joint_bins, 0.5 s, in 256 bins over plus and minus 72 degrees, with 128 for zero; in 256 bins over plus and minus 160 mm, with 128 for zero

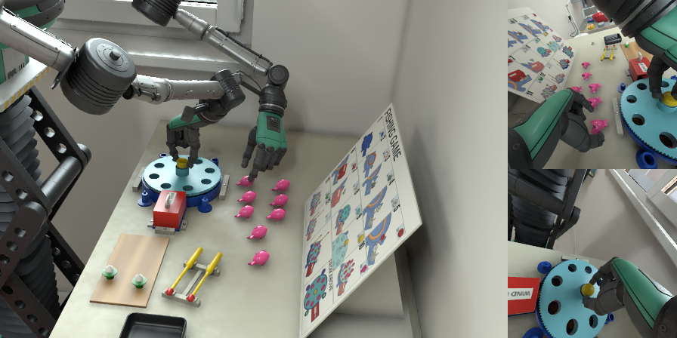R joints 54 -12 -88 46 -85 77 79, 306 162 850, 0 -1 -100, -89 46 0, 13, tips 15 27 125, 15 67 126, 7 44 68, -10 41 59, -22 40 54. L joints 43 35 -61 51 107 -67 -67, 451 193 824, -34 -15 -93, -38 93 -1, 30, tips 15 -16 124, 15 -77 125, 6 -44 74, -10 -40 67, -21 -39 60. Torso joints 397. Base. Camera 597 -1025 1549, -9 86 -51, 99 14 5

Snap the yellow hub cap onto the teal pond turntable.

131 132 129 137 129 130 134 57 128 124 128 128 130 127 127 128 130 128 128 130 128 128 131 128 128 128 128 128 128 128 79 128 128 128 128 128 128 128 128 128 128 128 128 128 128 128 128 128 128 128
